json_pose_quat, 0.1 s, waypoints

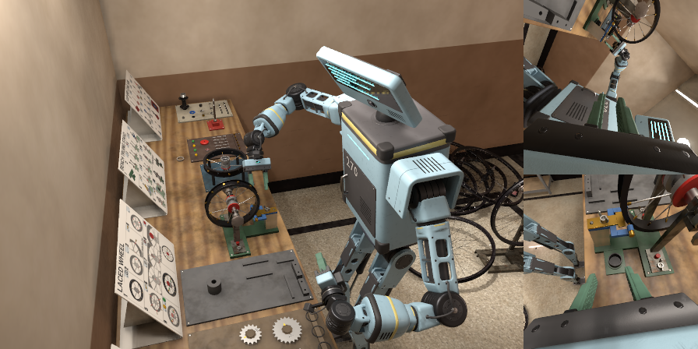R 386 -270 109, 6 64 -77, 99 4 11, 50. L 316 249 192, -11 -99 5, 42 0 91, 21. Base. Camera 711 1093 1166, -20 -79 -58, -97 25 -1
{"right": {"position": [0.386, -0.270, 0.109], "rotation": [0.206, -0.637, -0.692, -0.270], "gripper": 0.050}, "left": {"position": [0.316, 0.249, 0.192], "rotation": [0.697, 0.682, 0.110, -0.192], "gripper": 0.021}, "base": [0.000, 0.000, 0.000]}

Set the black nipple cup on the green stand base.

{"right": {"position": [0.367, -0.293, 0.128], "rotation": [0.208, -0.636, -0.692, -0.271]}, "left": {"position": [0.316, 0.248, 0.192], "rotation": [0.700, 0.677, 0.112, -0.196]}}
